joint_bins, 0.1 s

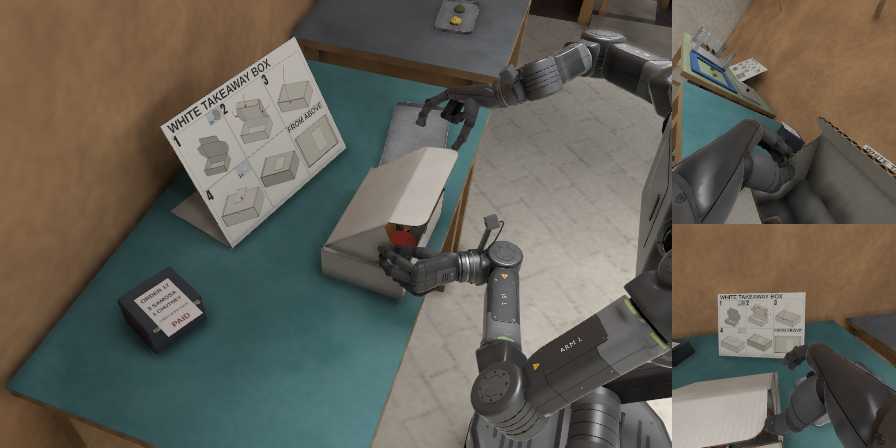R joints 64 55 -58 133 33 -77 111, 481 -146 218, 37 53 -76, 88 -46 10, 79, tips 12 0 124, 23 94 125, 7 94 125, -10 40 66, -21 39 59. L joints 45 29 -84 110 -45 -105 170, 505 126 120, 97 -20 -11, -21 -96 -17, 0, tips 16 -36 124, 25 -51 126, 6 -49 124, -10 -43 56, -22 -42 51. Torso joints 276. Base. Camera 298 930 1065, 25 -65 -72, -94 -35 -1

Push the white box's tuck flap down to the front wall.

142 113 124 115 143 115 110 212 128 128 128 128 128 128 128 128 128 128 128 128 128 128 128 128 128 128 128 128 128 128 0 128 128 128 128 128 128 128 128 128 128 128 128 128 128 128 128 128 128 128
